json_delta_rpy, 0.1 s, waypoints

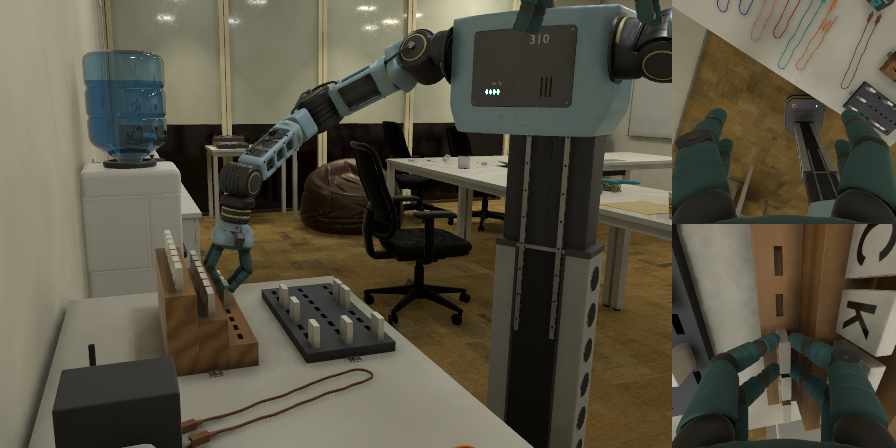R 443 -477 90, 15 -9 -98, 84 -52 17, 6, tips 19 -11 130, 19 12 130, -19 12 130, -19 -11 131. L 503 232 562, 0 0 -100, 0 -100 0, 112, tips 19 66 131, 19 -66 131, -19 -66 131, -19 66 131. Base. Camera 1219 461 468, -76 -62 -20, -64 77 1

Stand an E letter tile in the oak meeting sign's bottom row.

{"right": {"position": {"x": -0.1, "y": 0.2, "z": -0.9}, "grip": 0.00, "thumb": {"thumb_x": 0.0, "thumb_y": 13.1, "thumb_z": -6.3}, "index": {"index_x": 0.0, "index_y": -21.1, "index_z": -11.3}, "middle": {"middle_x": 0.0, "middle_y": -21.3, "middle_z": -11.1}, "ring": {"ring_x": 0.0, "ring_y": 21.3, "ring_z": -11.5}}, "left": {"position": {"x": -0.5, "y": 0.5, "z": 0.2}, "rotation": {"roll": 0.0, "pitch": -0.1, "yaw": 0.0}}, "base": {"forward": -0.3, "left": 0.0, "turn_left": 0.0}}
